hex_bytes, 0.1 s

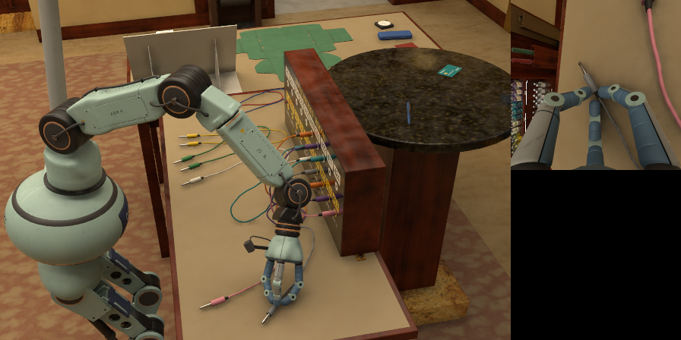R 10 1070 967, -16 74 -65, 19 67 72, 14, tips 0 -16 147, 14 5 146, -13 5 146. Base. Camera 1085, -2 58 81, 100 4 0

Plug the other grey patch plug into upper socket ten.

800800800800800800FFF8008008007797AD7B38867B07B2800800800
